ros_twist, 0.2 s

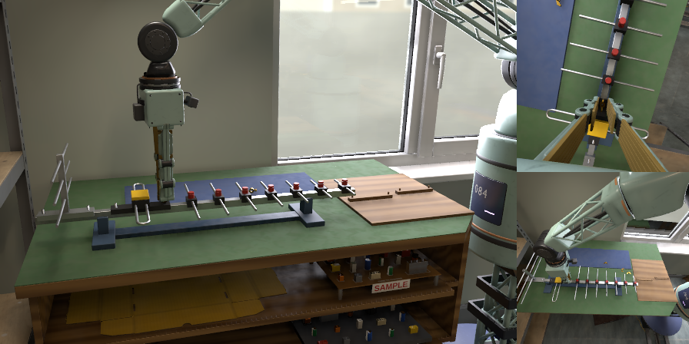R 982 -59 908, 0 -1 -100, -11 99 -1, 22. Base. Camera 1041 1078 1293, -23 -93 -29, -97 24 0

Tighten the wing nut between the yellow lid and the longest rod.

twist: {linear: {x: 0.002, y: -0.001, z: 0.007}, angular: {x: 0.00, y: 0.00, z: 0.00}}
gripper: {position: 0.022}
cmd_vel: {linear: {x: 0.000, y: 0.000}, angular: {z: 0.00}}
